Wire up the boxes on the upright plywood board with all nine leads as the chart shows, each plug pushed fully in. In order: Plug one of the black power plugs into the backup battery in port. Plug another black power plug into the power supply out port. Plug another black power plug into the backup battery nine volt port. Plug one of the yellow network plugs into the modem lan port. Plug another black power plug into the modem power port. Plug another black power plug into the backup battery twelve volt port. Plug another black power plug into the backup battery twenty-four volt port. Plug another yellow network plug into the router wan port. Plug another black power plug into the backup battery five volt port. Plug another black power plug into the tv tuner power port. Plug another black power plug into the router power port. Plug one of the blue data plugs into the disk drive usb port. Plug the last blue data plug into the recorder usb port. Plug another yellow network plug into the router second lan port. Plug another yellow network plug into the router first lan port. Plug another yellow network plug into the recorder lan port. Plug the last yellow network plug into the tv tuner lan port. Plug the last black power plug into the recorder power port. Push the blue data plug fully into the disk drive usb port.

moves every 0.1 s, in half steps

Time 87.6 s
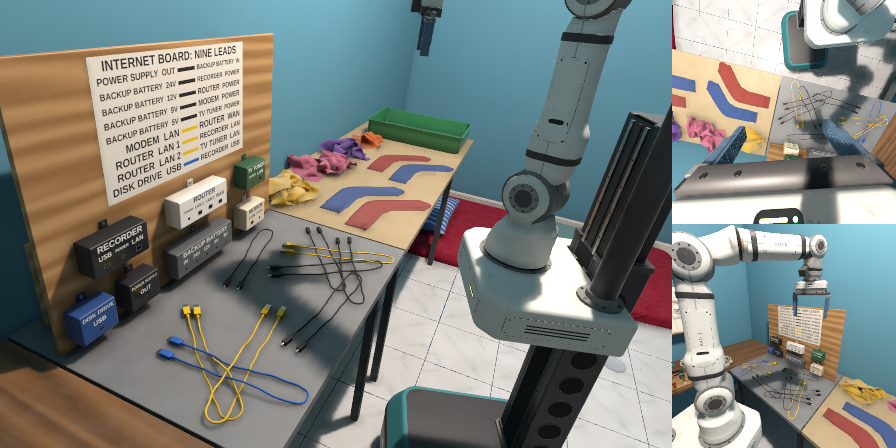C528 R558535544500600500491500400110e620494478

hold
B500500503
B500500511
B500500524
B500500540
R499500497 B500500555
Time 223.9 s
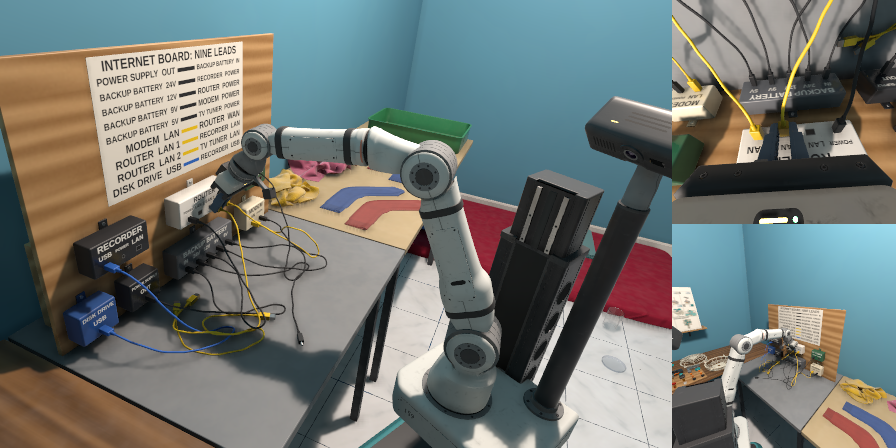C528 R439633500450584520461499408014e554578454

R479500509
R483500507
R486500504
R492500502
R495500502
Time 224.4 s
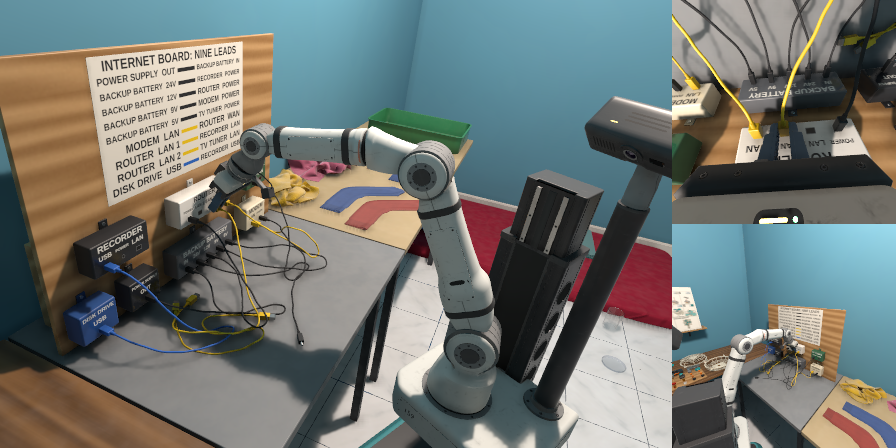C528 R438633500450584520461499408014e553579455

R496500500
hold
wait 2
R496500500501500503520
hold
hold
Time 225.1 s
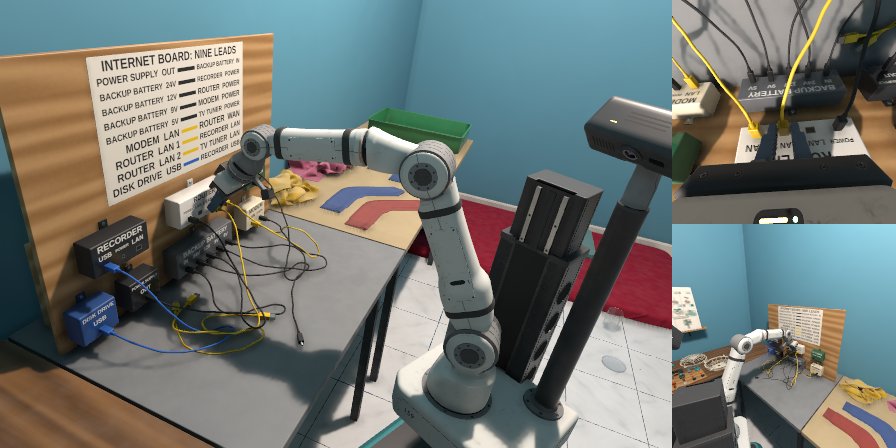C528 R437633500449583521461499408024e554578455

R497502501500500500500
hold
hold
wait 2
R504494497
R509486496
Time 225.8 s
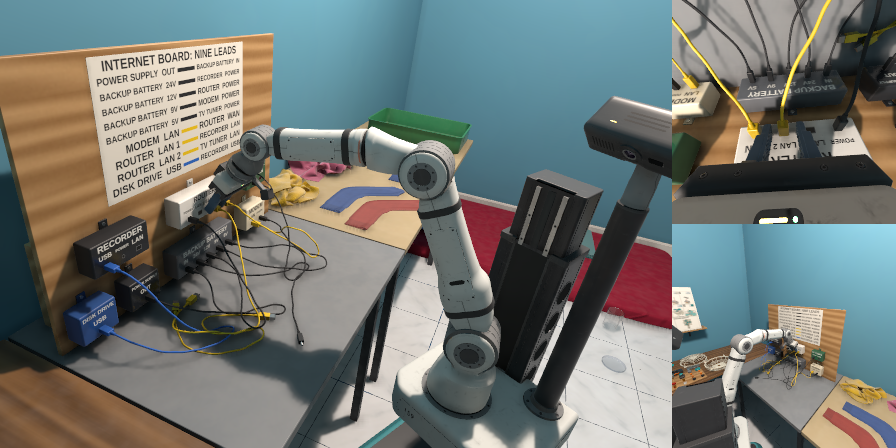C528 R437633500449583521461499408034e554578455

R522474489
R537464481500502500500
R549464463499510497500
R552474442499520497500
R536486424498534495500
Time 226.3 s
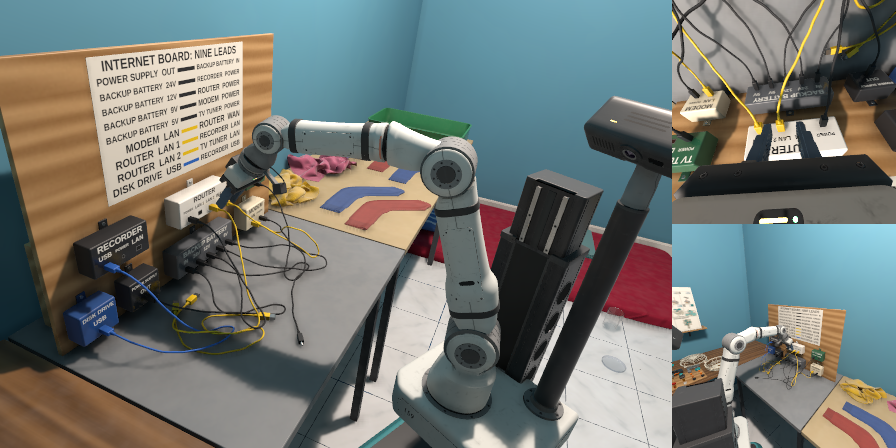C528 R447625492451584524454499411034e564574449

R514496410497550494500
R493508403495560493500
R483516400493562492500
R474520404492564494500
R467528410494562494500
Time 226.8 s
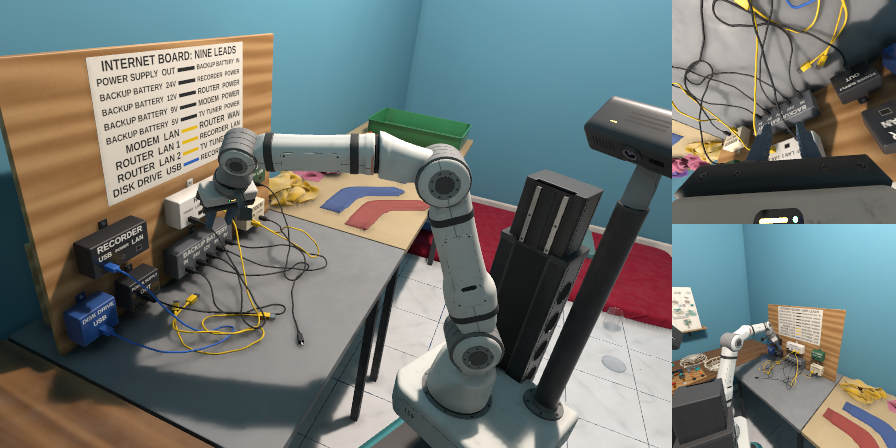C528 R447627467474588540416499446034e554577440

R463540426493554496500
R458554450495542497500
R462572477496526498500
R470594493498512499500
R482602504
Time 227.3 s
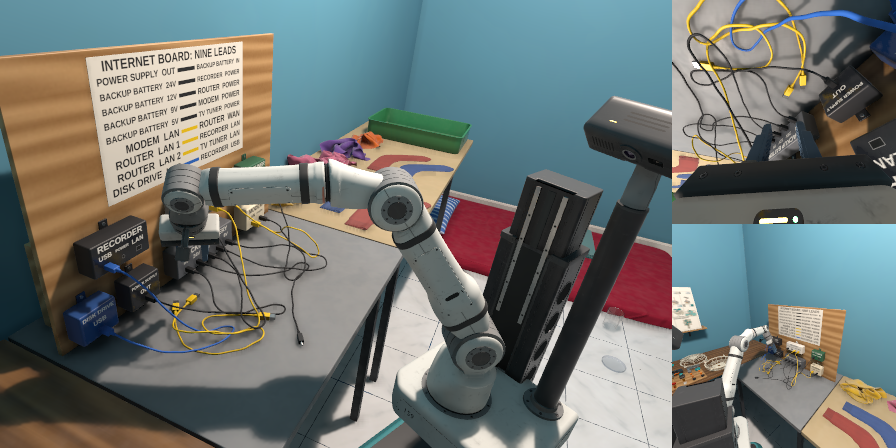C528 R437644455490590543403501477034e535588436

R485602508
R487586507
R491560504
R497534501
hold
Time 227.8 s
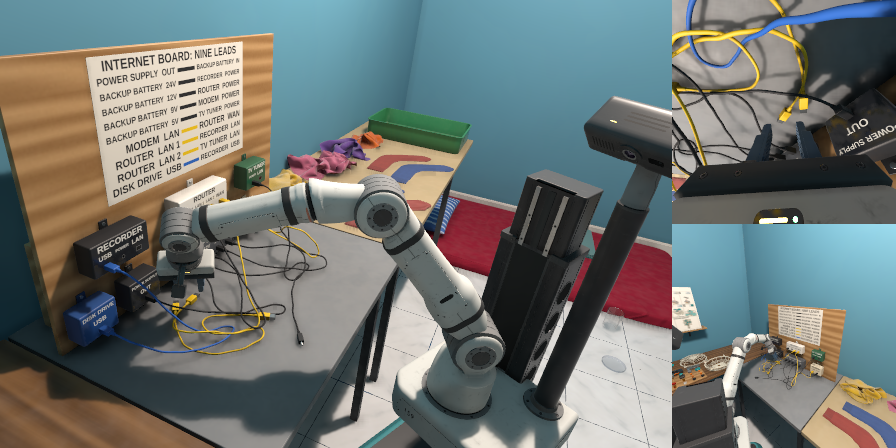C528 R434664456490590543403501477034e530592436

R500502500
hold
hold
hold
R498512508500502500500
R494528515499504502500
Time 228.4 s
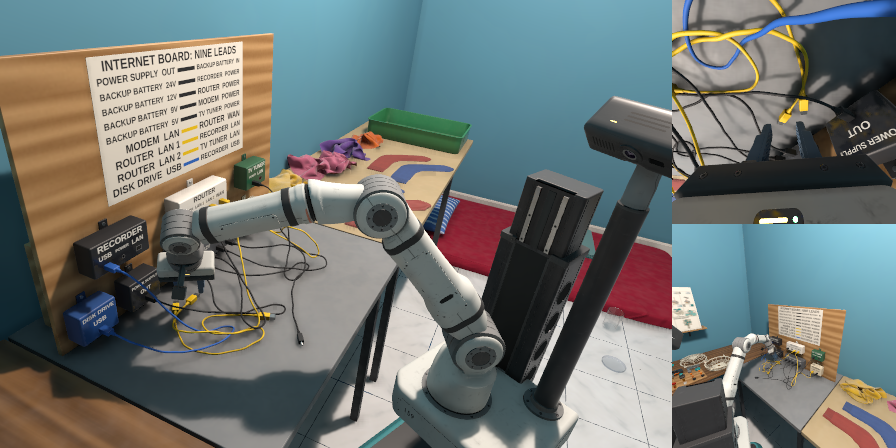C528 R434665457490590543403500477034e530592436

R492544523499504502500
R493550526500504500500
R493542521
R497526514
hold
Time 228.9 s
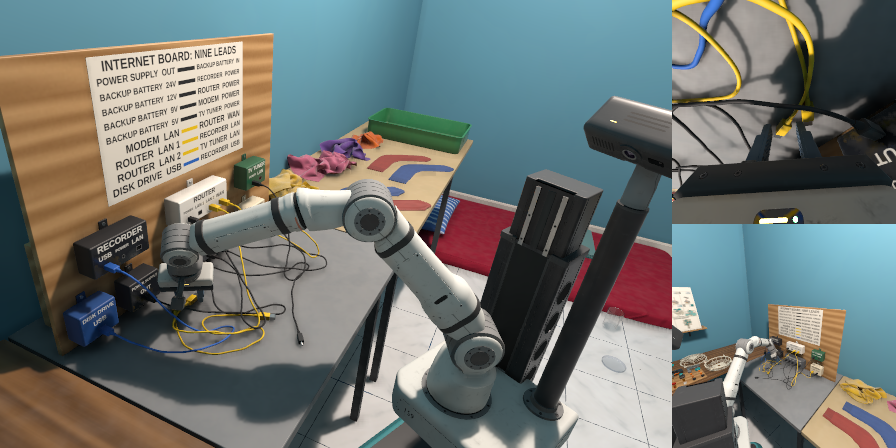C528 R432675462491590543402500480034e526595438

hold
R500500500
hold
R500500500500500500466
hold
hold
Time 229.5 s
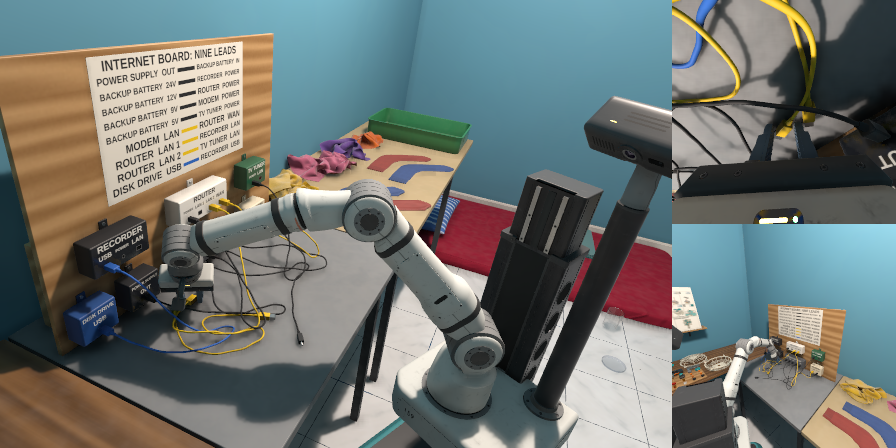C528 R432676462491590543402500480025e525595438

hold
hold
hold
hold
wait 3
R505490498
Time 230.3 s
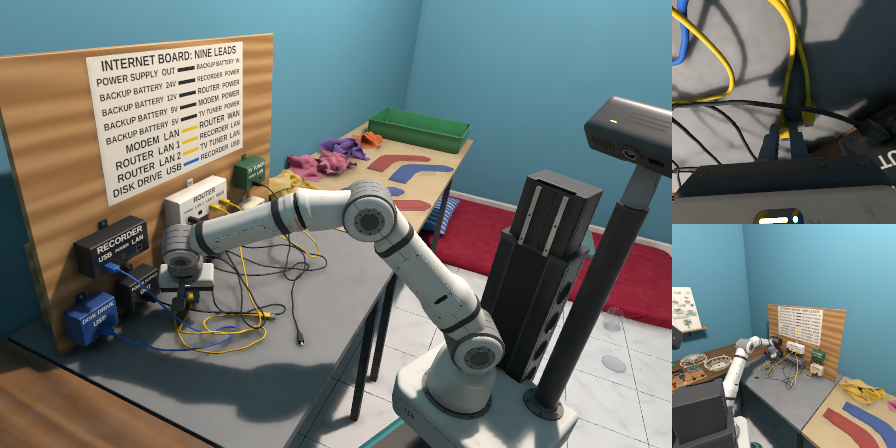C528 R432676462491590543402500480014e525595438

R512474495
R518448492
R521424491
R521402491
R518392492
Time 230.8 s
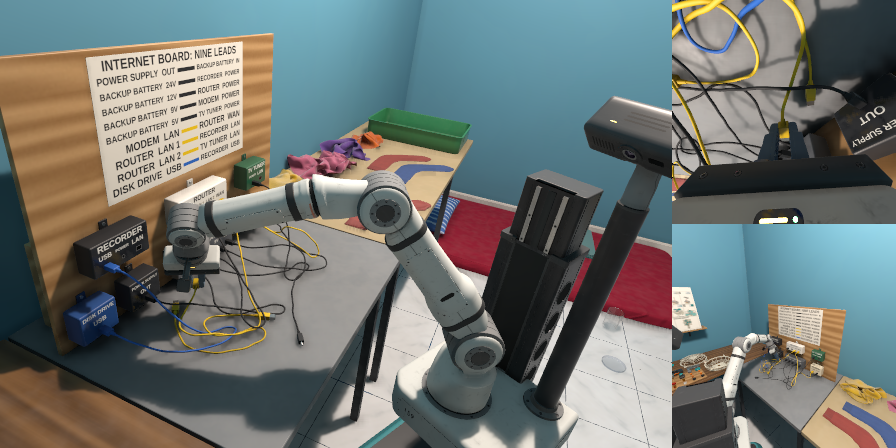C528 R436660460491590543402499480014e533589438

R517386493
R516386495
R524396497500494500500
R532414504500484500500
R536438522500466500500
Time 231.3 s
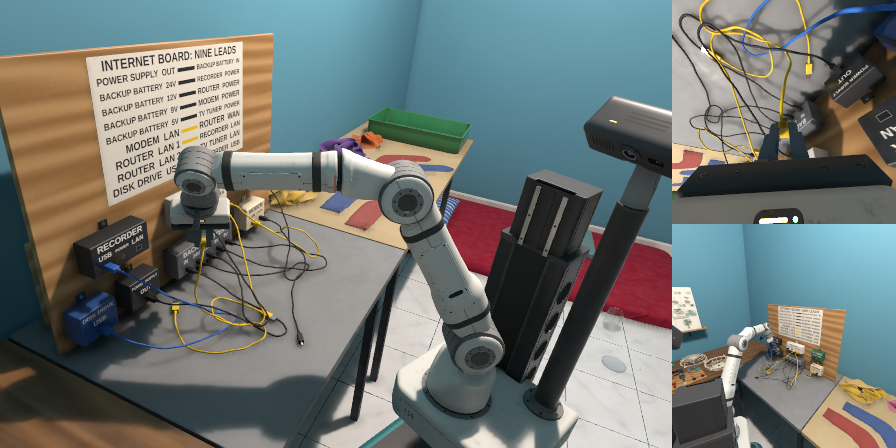C528 R443632459488590542403499475014e542583438

R531462539500452500500
R523478555500442500500
R513484564500436500500
R506488569500432500500
R505492566502434501500
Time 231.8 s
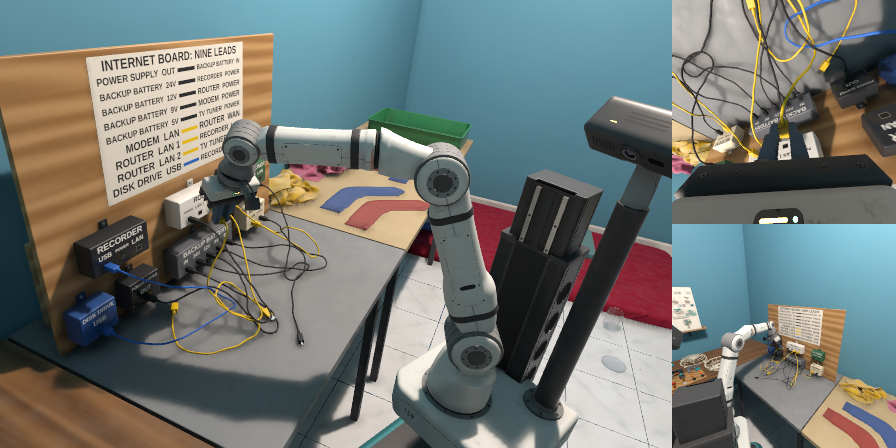C528 R448626474468590530430499428014e558575444

R502504560502442501500
R493518551500454500500
R479530539500472500500
R469536529502486501500
R468530517
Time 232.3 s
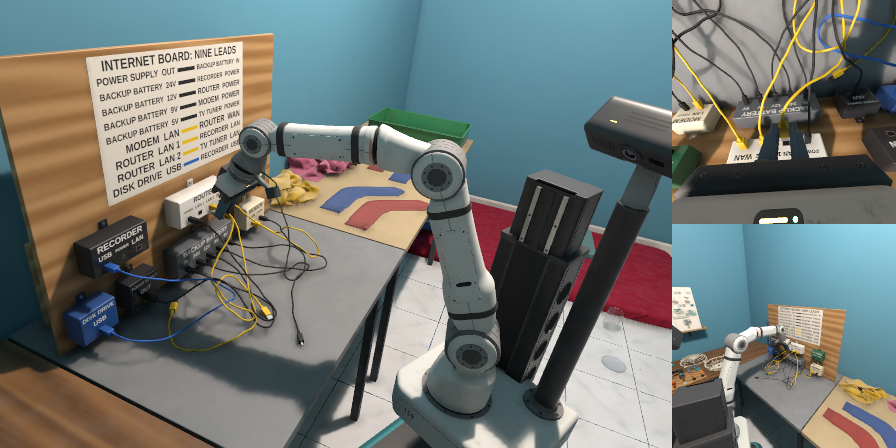C528 R444631486459590518460500408014e557576450

R476518512
R488506505
hold
hold
R500500500
hold
